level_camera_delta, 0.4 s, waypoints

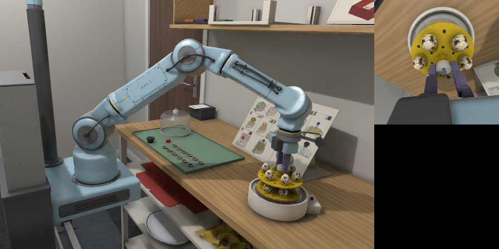R 302 373 811, 0 100 1, -19 -1 98, 25. Base. Camera 514, 1 30 96, 100 -4 0

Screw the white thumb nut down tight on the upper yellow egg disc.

R495504500499549500494 B500500500
